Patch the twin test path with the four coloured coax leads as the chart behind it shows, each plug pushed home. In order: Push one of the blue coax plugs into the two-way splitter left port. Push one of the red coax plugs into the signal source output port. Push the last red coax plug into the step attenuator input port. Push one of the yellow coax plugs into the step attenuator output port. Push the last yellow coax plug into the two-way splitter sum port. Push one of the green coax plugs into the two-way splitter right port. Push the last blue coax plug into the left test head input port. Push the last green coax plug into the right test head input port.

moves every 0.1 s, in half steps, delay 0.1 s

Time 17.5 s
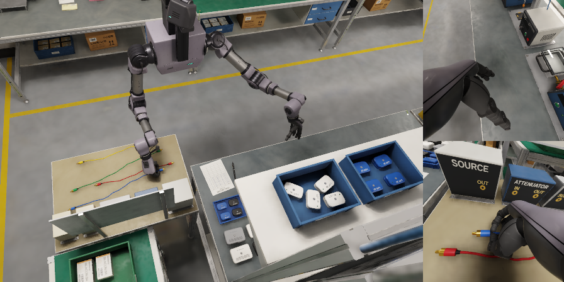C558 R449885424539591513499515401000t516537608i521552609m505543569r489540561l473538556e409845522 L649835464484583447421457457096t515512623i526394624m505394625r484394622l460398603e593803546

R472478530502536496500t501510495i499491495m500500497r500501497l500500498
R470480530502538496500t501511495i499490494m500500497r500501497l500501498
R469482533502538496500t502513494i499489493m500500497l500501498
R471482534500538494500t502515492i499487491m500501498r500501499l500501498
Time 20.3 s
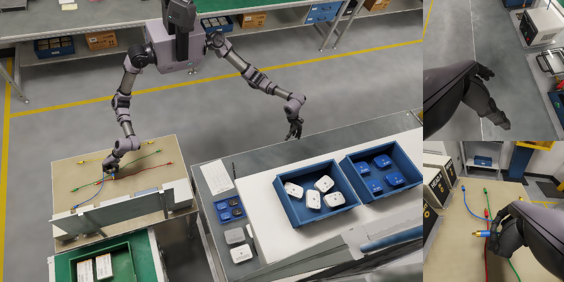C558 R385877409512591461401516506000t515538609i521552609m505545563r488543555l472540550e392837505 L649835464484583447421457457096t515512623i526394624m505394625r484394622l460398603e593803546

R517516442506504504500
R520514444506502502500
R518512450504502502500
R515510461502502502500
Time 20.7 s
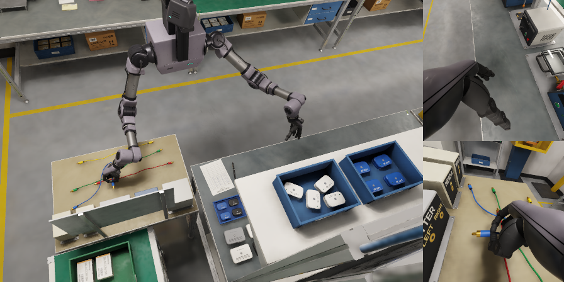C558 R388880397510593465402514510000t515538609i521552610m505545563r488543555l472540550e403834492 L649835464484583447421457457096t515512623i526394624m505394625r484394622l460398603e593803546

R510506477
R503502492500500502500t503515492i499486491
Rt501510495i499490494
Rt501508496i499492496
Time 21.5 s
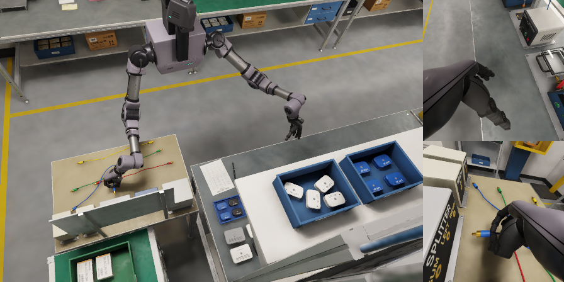C558 R389881393508594466401513511000t515538609i521552610m505545563r488543555l472540550e407833489 L649835464484583447421457457096t515512623i526394624m505394625r484394622l460398603e593803546

R503500490
R510500477498500498500
R513500467496498498500
R514500469
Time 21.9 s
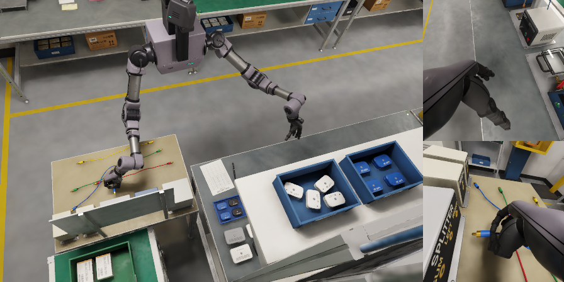C558 R391881390509593465402514511000t515538609i521552610m505545563r488543555l472540550e409832486 L649835464484583447421457457096t515512623i526394624m505394625r484394622l460398603e593803546

R512500473496498498500
R510500475
R507500481
R505498486
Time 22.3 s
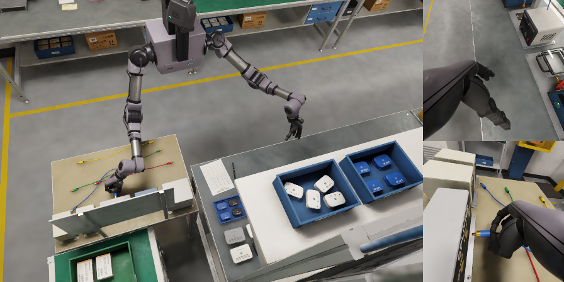C558 R393881384510592463402515509000t515538609i521552610m505545563r488543555l472540550e413829481 L649836464484583447421457457096t515512623i526394624m505394625r484394622l460398603e593803546

R503500490
R503500490
R505498490
R507494487t502511494i499490493
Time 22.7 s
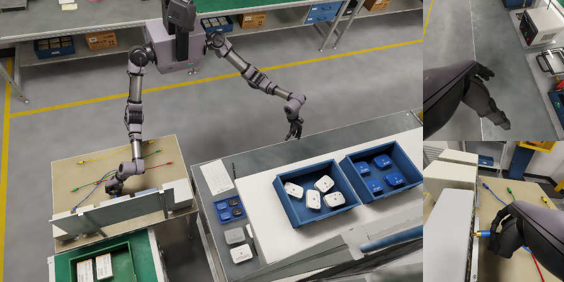C558 R393881382510592463401514509000t515538609i521552610m505545563r488543555l472540550e414828479 L649836464484583447421457457096t515512623i526394624m505394625r484394622l460398603e593803546

R507494485t502513493i499488492
R509494483t502514492i499487491
R511494481t503516491i499485490
R512492477t503517490i499484489
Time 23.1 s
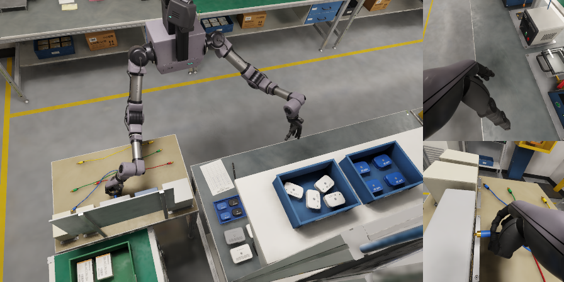C558 R394881381510593464401514510000t515538608i521553610m505545563r488543555l472540550e415826477 L649836464484583447421457457096t515512623i526394624m505394625r484394622l460398603e593803546

R512490477
R512488477
hold
R511492481
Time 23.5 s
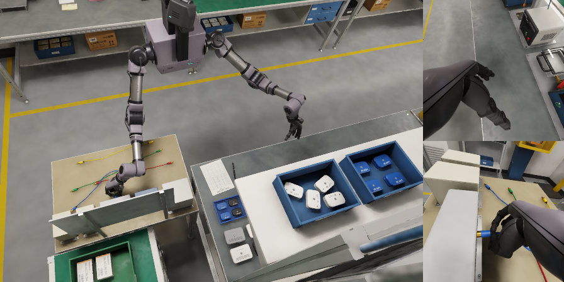C558 R394881380510593464402514510000t515539608i521553609m505545563r488543555l472540550e416825476 L649836465484583447421457457096t515512623i526394624m505394625r484394622l460398603e593803546

R509494485
R505498492
R502500496
R500500500498498500500
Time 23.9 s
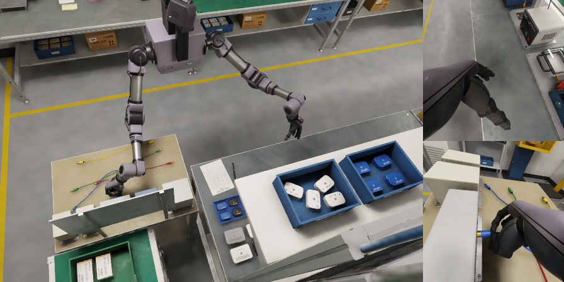C558 R394881380510592463401514509000t515539608i521552609m505545563r488543555l472540550e415826477 L649836464484583447421457457096t515512623i526394624m505394625r484394622l460398603e593803546

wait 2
Rt503515492i499486491
R500500500t502511494i499489493m500500501r500500501l500500501
Rt501502498i500500497m500499505r500499505l500499504
Rt501492500i501510500m500499509r500498506l500499506
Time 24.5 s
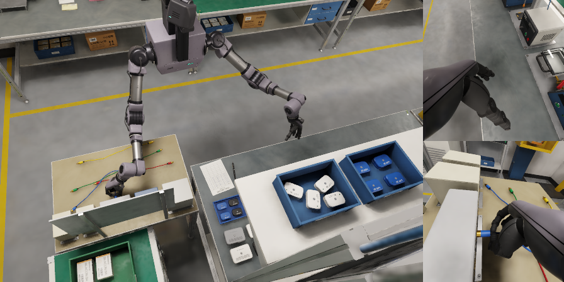C558 R394881380510592462401514509000t515538609i521552610m505545563r488543556l472540551e415827478 L649835464484583447421457457096t515512623i526394624m505394625r484394622l460398603e593803546

Rt500490501i501512500m500501507r500499505l500500506
Rt500489501i501511501m500500506r500499505l500499504
Rt500495500i500504501r500499505l500499503
Rt500499499l500499502
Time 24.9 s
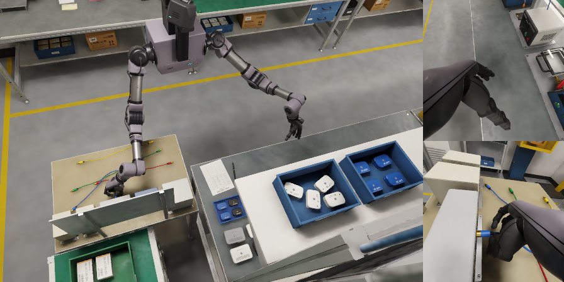C558 R394881380510592463401514509012t515528609i523565609m505544573r489541564l473538558e415827478 L649836464484583447421457457096t515512623i526394624m505394625r484394622l460398603e593803546

Ri500499500
R500500502t500501500
R498500502
R498500504
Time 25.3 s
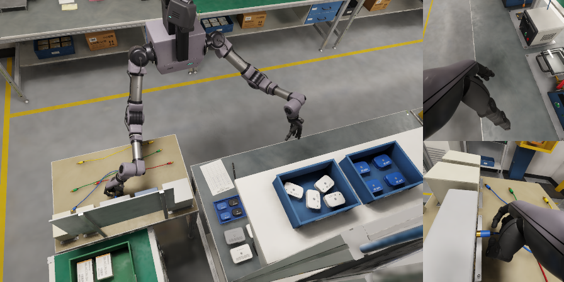C558 R394881380510592463401514509011t515528608i522564610m505544574r489540566l473538560e415827478 L649835464484583447421457457096t515512623i526394624m505394625r484394622l460398603e593803546

hold
R498488506500498500500
R497472510500494500500
R499456516498486498500
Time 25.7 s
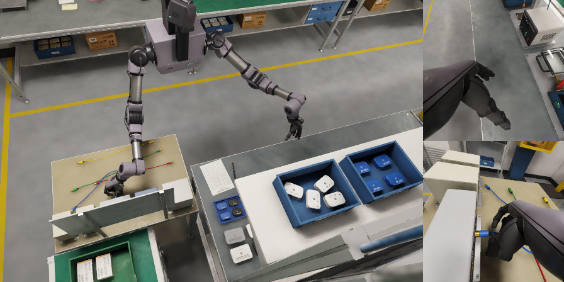C558 R394879381510592463401514508011t515528609i522564610m505544574r489540566l473538560e413829480 L649835464484583447421457457096t515512623i526394624m505394625r484394622l460398603e593803546

R506450520496480498500
R518458527492474495500
R529468532487470493500
R535480535483468491500
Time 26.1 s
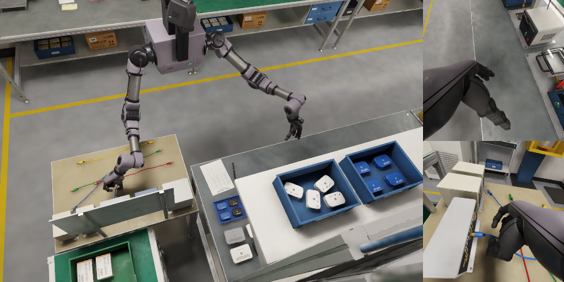C558 R396870386518590460402516492011t515528609i522564610m505544574r489540566l473538560e404834491 L649835464484583447421457457096t515512623i526394624m505394625r484394622l460398603e593803546

R539486537483466489500
R539490537483466487500
R539490535485466487500
R541492537487468487500
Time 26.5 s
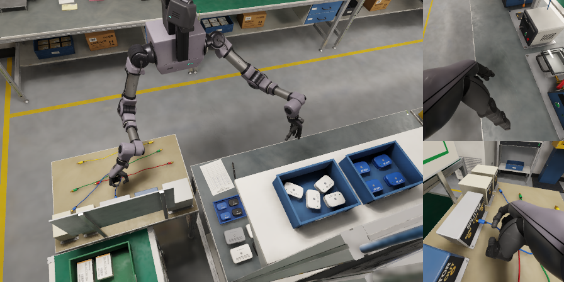C558 R405867394535583456408521466011t515528609i522564610m505544574r489540566l473538560e395838505 L649835464484583447421457457096t515512623i526394624m505394625r484394622l460398603e593803546

R543492537487468485500
R545496538489466485500
R545498540491464489500
R545500540493462491500
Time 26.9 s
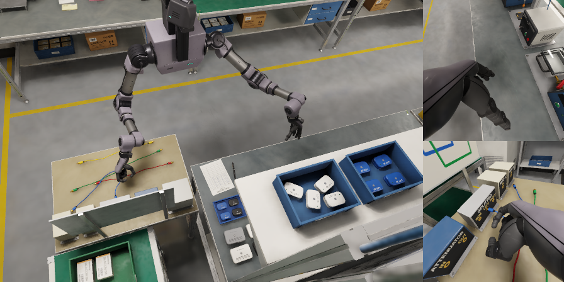C558 R415865402552575460421525444011t515528609i522564610m505544574r489540566l473538560e387837515 L649836464484583447421457457096t515512623i526394624m505394625r484394622l460398603e593803546

R550502542497462492500
R550506544500462496500
R552508542500462500500
R552512544502462504500
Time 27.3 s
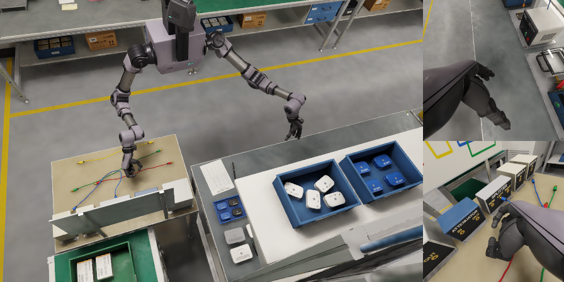C558 R426865412564573474440526424011t515528609i522564610m505544574r489540566l473538560e384837521 L649835464484583447421457457096t515512623i526394624m505394625r484394622l460398603e593803546

R552514544503462508500
R550516542503464512500
R549518540503464514500
R551520540501464516500
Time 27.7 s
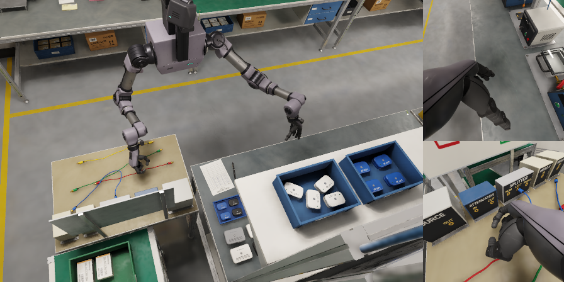C558 R437869422563578493460523411011t515528609i522564610m505544574r489540566l473538560e390840525 L649836464484583447421457457096t515512623i526394624m505394625r484394622l460398603e593803546

R549522540501466518500
R549524538499468518500
R549528534499466516500
R547534530497466516500
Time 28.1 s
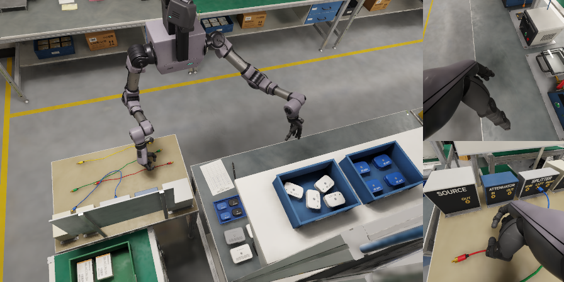C558 R447874430552585507481520404011t515528609i522564610m505544574r489540566l473538560e404845529 L649836464484583447421457457096t515512623i526394624m505394625r484394622l460398603e593803546

R544540525495468518500
R538540519495474516500
R527532512497482510500
R512518505498490506500
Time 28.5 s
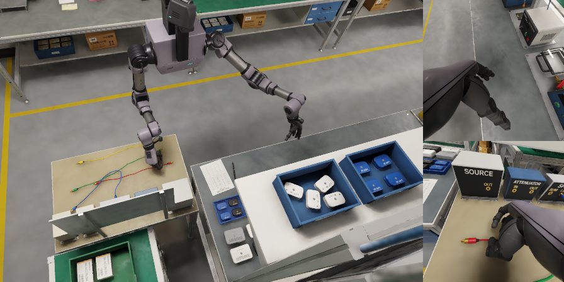C558 R455882436540591514499516401011t515528609i522564610m505544574r489540566l473538560e416847531 L649835464484583447421457457096t515512623i526394624m505394625r484394622l460398603e593803546

hold
hold
R508514503
R514526505
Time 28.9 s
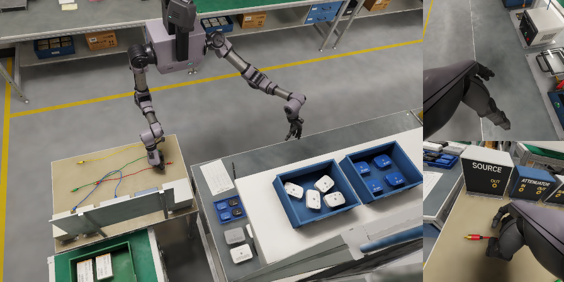C558 R456884436538591515502515401011t515528609i522564610m505544574r489540566l473538560e418847532 L649835464484583447421457457096t515512623i526394624m505394625r484394622l460398603e593803546

R519532509
R519530507498500500500
R517528507
R512522505
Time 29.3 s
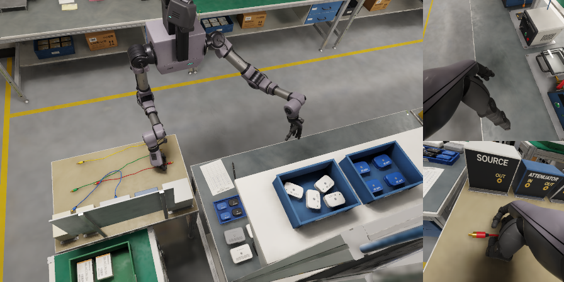C558 R460890437538591515502515401011t515528609i522564610m505544574r489540566l473538560e422847534 L649835464484583447421457457096t515512623i526394624m505394625r484394622l460398603e593803546

R508512503
hold
hold
hold
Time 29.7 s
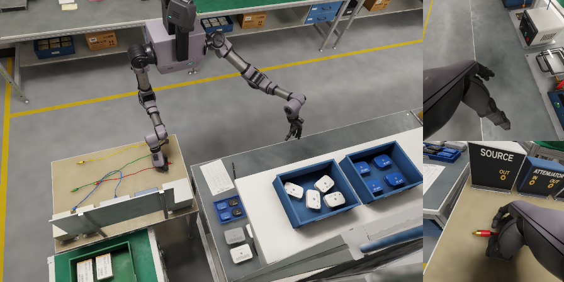C558 R461892438538592514502515401010t515528609i522564609m505544574r489540566l473538560e424847534 L649835464484583447421457457096t515512623i526394624m505394625r484394622l460398603e593803546

Rt500503500i500497501
R500502502t500504500i500496501
Rt500504500i499495501
Rt500503500i499495500
Rt500503500i499495500
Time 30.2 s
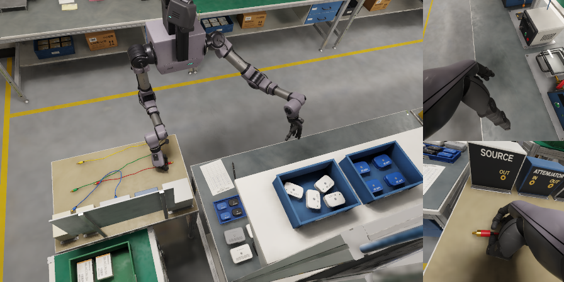C558 R461892438538592514502515401004t515532609i522559610m505544574r489540566l473538560e424847535 L649835464484583447421457457096t515512623i526394624m505394625r484394622l460398603e593803546

Rt500503500i499495500
Rt500503500i499495500
Rt500504500i500495500
Rt500500499i500500499
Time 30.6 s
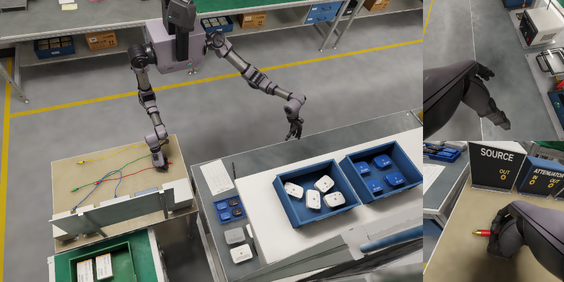C558 R461892438538592515502515401000t515535609i521553610m505544574r489540566l473538560e424847535 L649835464484583447421457457096t515512623i526394624m505394625r484394622l460398603e593803546

Rt501507497i500494496m500500499r500500498l500500499
Rt502514493i499488492m500500497r500500497l500500497
Rt502515493i499486492r500500497
Rt501509496i499491495m500500497r500500497l500500498
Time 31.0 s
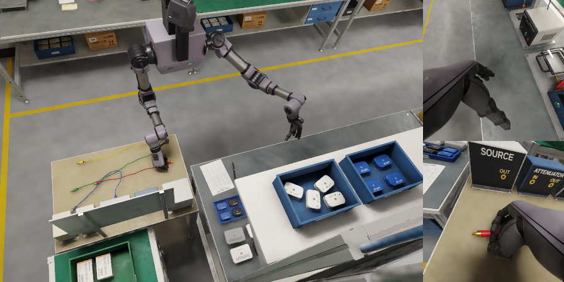C558 R461892438538592515502515401000t515537608i521551609m505544572r489540564l473538558e424847535 L649835464484583447421457457096t515512623i526394624m505394625r484394622l460398603e593803546

R500500500t501507497i499493496m500500497r500500497l500500498
Rm500500497r500500497l500500498
Rm500500497r500500497l500500498
Rm500500497r500501497l500501498
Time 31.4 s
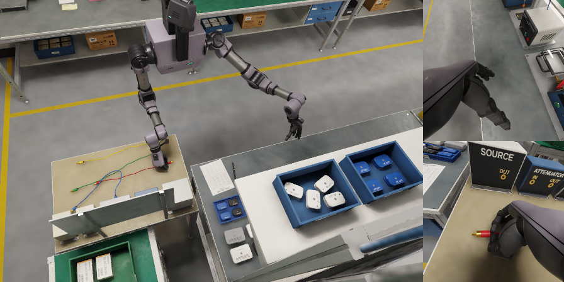C558 R461892438538592515502515401000t515536608i521551609m505544568r489540560l473538555e423847535 L649835464484583447421457457096t515512623i526394624m505394625r484394622l460398603e593803546

hold
Rm500500497r500501498l500501498
hold
R502494502500500498500
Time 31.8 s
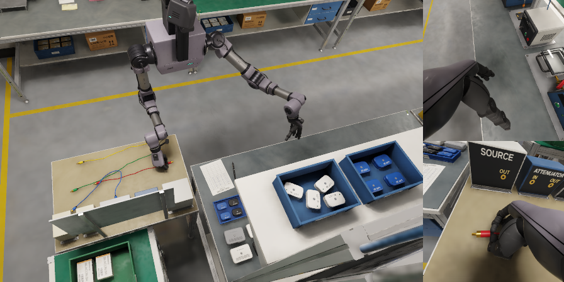C558 R461892438538592515502515401000t515536608i521551609m505544565r488541557l473539553e423847535 L649835464484583447421457457096t515512623i526394624m505394625r484394622l460398603e593803546

R504484502502500496500m500501498r500501499l500501498
R510474503502498494500
R518468505501498492500
R529472508501496488500
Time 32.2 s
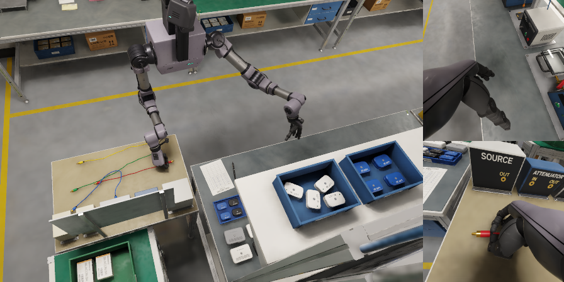C558 R463888439540590515503515401000t515537608i521551609m505545562r488542556l472540551e424847535 L649836464484583447421457457096t515512623i526394624m505394625r484394622l460398603e593803546

R539476509501494482500
R547480510502492478500
R551482510502492476500
R553482512502490474500
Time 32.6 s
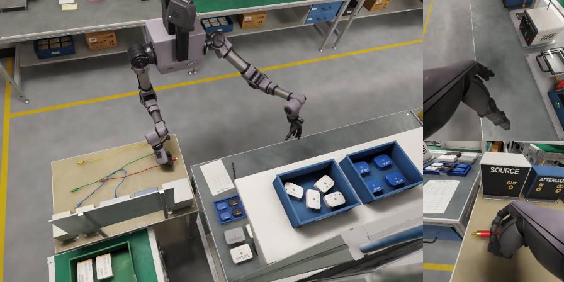C558 R472883441551584519510516402000t515537608i521551609m505545562r488543556l472540550e426847535 L649836464484583447421457457096t515512623i526394624m505394625r484394622l460398603e593803546

R555482514502488474500
R553482512502490476500t501509496i499492495
R551478512502490476500t502511495i499491494
R549470512502490476500t502509496i500492495
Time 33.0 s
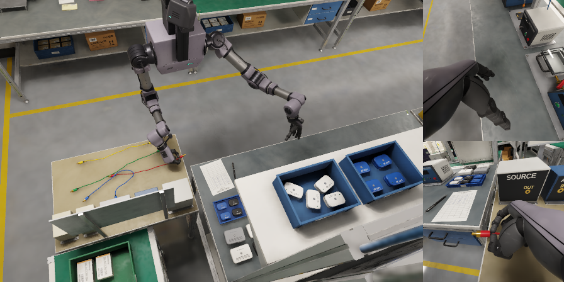C558 R484879443564573524520514403000t515537608i521551609m505545562r488543556l472540550e429846535 L649835464484583447421457457096t515512623i526394624m505394625r484394622l460398603e593803546

R545462510502490478500
R539454507502490480500t501508496i499493496
R535446505501490484500
R528440504501492486500
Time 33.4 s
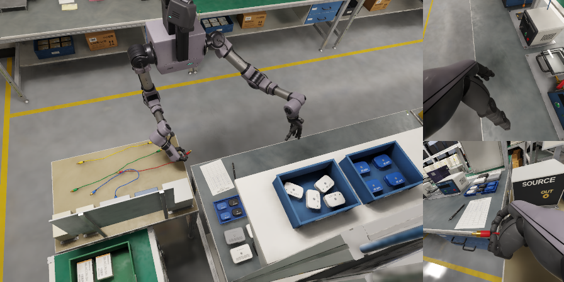C558 R493870446572562530529512405000t515537608i521551609m505545562r488543556l472540550e432846533 L649835464484583447421457457096t515512623i526394624m505394625r484394622l460398603e593803546

R524440504501494486500
R522436504501494488500
R520432502501494488500
R518440503503494490500t502509496i500492495
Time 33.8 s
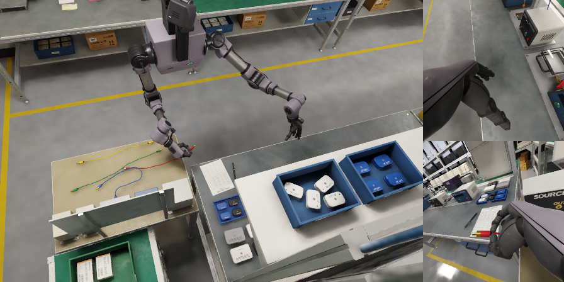C558 R498857447576556533534509406000t515537608i521551609m505545562r488543556l472540550e435846531 L649836464484583447421457457096t515512623i526394624m505394625r484394622l460398603e593803546

R514450501501494492500t502511495i499490494
R510468501t502512494i499489493
R504486502500498498500t501508496i499493496
hold
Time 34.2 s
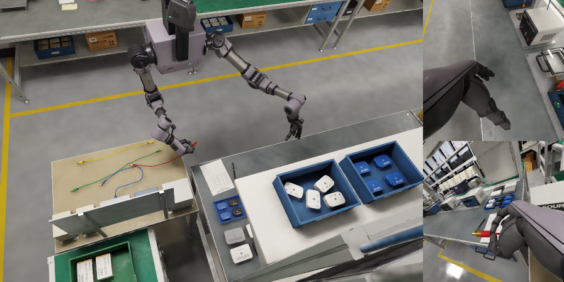C558 R501848447578552536537508408000t515537608i521551609m505545562r488543556l472540550e437845529 L649835464484583447421457457096t515512623i526394624m505394625r484394622l460398603e593803546

hold
R500500498
hold
hold
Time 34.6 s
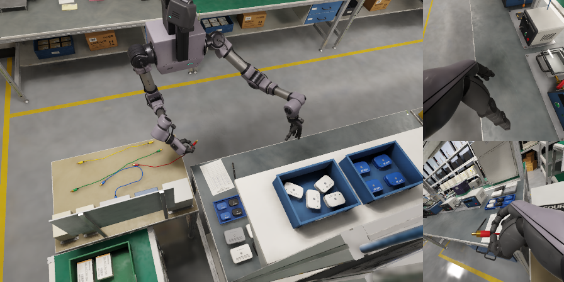C558 R501847447578552536538508408000t515537609i521551609m505545562r488543556l472540550e437845529 L649835464484583447421457457096t515512623i526394624m505394625r484394622l460398603e593803546

hold
hold
hold
hold
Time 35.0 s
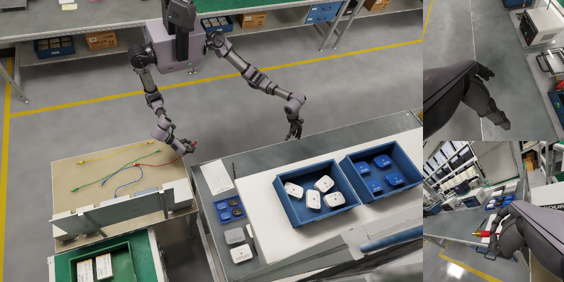C558 R501847447578552536538508408000t515537609i521551609m505545562r488543556l472540550e437845529 L649835464484583447421457457096t515512623i526394624m505394625r484394622l460398603e593803546

hold
hold
hold
hold
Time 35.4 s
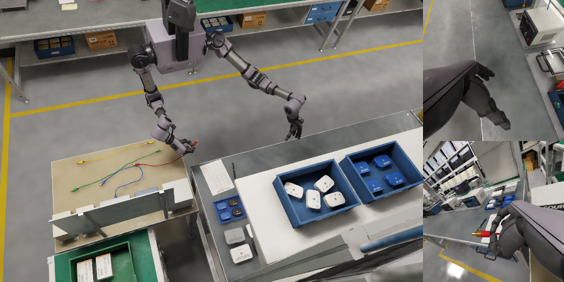C558 R501847447578552536538508408000t515537609i521551609m505545562r488543556l472540550e437845529 L649835464484583447421457457096t515512623i526394624m505394625r484394622l460398603e593803546

hold
R482502503504504502500
R458504507508510505500
R429510514515518511500
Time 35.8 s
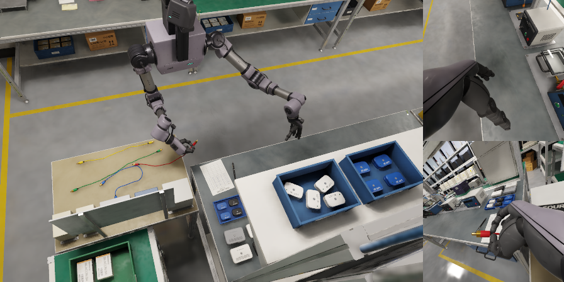C558 R499847447578552535536510407000t515537609i521551609m505545562r488543556l472540550e433846530 L649835464484583447421457457096t515512623i526394624m505394625r484394622l460398603e593803546

R407512518521522514500
R397514520523524514500t502509496i500492495
R399514518523524514500t502511495i499490494
R411514513523526512500t502512494i499489493
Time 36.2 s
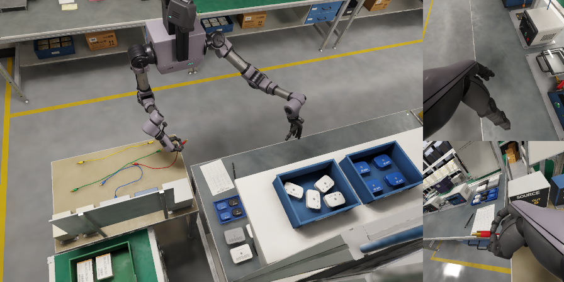C558 R480850451578554531519526405000t515537609i521551609m505545562r488543556l472540550e413846535 L649836464484583447421457457096t515512623i526394624m505394625r484394622l460398603e593803546

R420514506523528512500t502514493i499487492
R436516501521530512500t502513493i499488492
R446518498521530514500t501509496i499492496r500501499
R455518496519530512500i500492495
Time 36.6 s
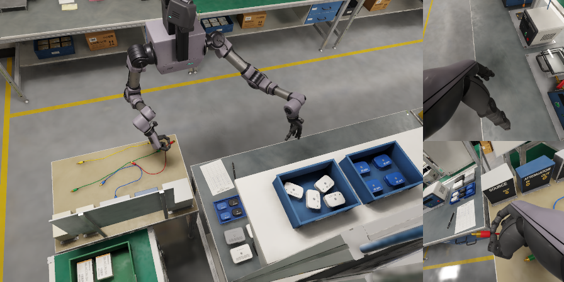C558 R464853452579557523495543410000t515537609i521551609m505545562r488543556l472540550e397843537 L649836464484583447421457457096t515512623i526394624m505394625r484394622l460398603e593803546

R461520491519530512500t502511494i499490493
R467520489521532512500t502510495i499491494
R475520484521532512500t502512494i499490493
R481520484521530510500t502513493i499489492r500500501
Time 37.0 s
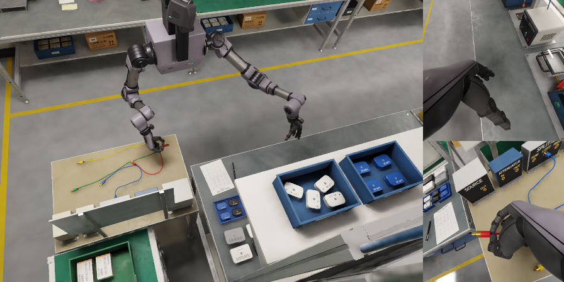C558 R456858450578561514472554421000t515537609i521551610m505545562r488543555l472540550e398843536 L649836464484583447421457457096t515512623i526394624m505394625r484394622l460398603e593803546

R482520481521530510500t503515492i499487491
R484520479521532508500t502514493i499488492
R490522477521532508500t502511495i499490494
R494524474519534509500t502513493i499489492
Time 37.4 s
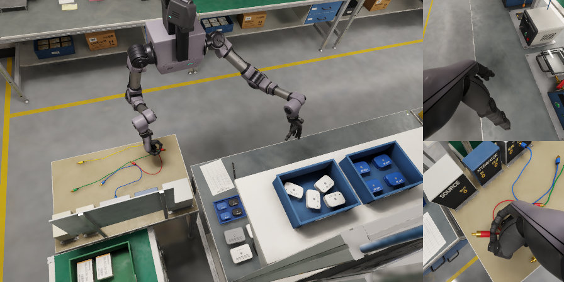C558 R452862445576565506452562438000t515537609i521551610m505545562r488543556l472540550e406845532 L649836464484583447421457457096t515512623i526394624m505394625r484394622l460398603e593803546

R498524470517534509500t502511494i499490493
R501526466517534509500t502513493i499488492
R505526461515534509500t502512494i499490493
R513528457513534511500t502513493i499489492
